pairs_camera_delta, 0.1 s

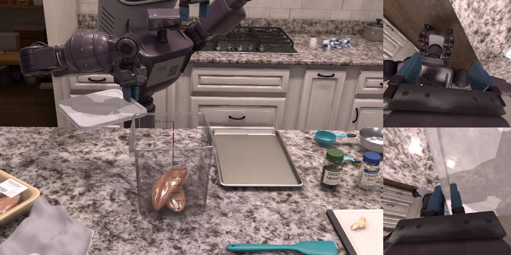R -203 -104 1427, -4 89 46, -82 23 -52, 16. L 10 -416 1590, -3 89 45, -68 31 -67, 94. Camera 782, 3 -89 -45

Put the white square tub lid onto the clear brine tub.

R: position x=+8 y=-30 z=-22 rotation rx=+0.3 ry=-8.0 rz=-4.1 grip=-7 | L: position x=+0 y=+0 z=+0
